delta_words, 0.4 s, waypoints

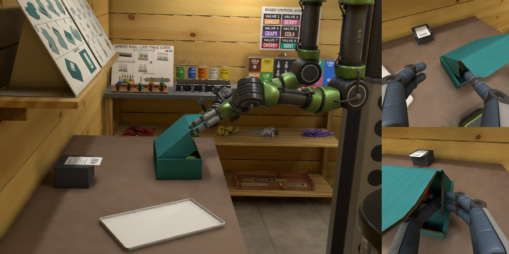R -14 513 1797, -86 44 -27, -33 -7 94, 0, tips 0 -9 144, 12 8 146, -12 7 144. L 47 420 1532, -74 61 28, 43 12 89, 74, tips 0 46 146, 12 -45 147, -12 -45 147. Base. Camera 1422, 1 27 96, 100 -3 0

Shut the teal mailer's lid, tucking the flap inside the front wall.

R right 0 tipaway 0t500506497i500489496m500499499 L left 8 up 19 away 45 tipnear 4 cw 15 tipright 6 open 1t500500500i500500500m500501500 B500500500
